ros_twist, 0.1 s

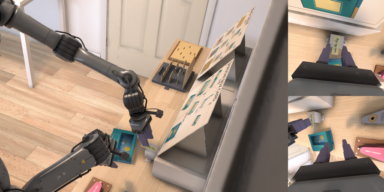R 488 -133 111, 37 31 -88, -27 -87 -42, 40. L 633 -15 80, 32 -19 -93, -51 -86 0, 36. Base. Camera 389 -996 1220, 16 73 -66, 99 -13 9

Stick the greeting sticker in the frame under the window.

right_twist: {linear: {x: 0.000, y: 0.000, z: 0.000}, angular: {x: 0.00, y: 0.00, z: 0.00}}
right_gripper: {position: 0.040}
left_twist: {linear: {x: -0.006, y: 0.004, z: -0.043}, angular: {x: 0.00, y: 0.00, z: 0.00}}
left_gripper: {position: 0.036}
cmd_vel: {linear: {x: 0.000, y: 0.000}, angular: {z: 0.00}}
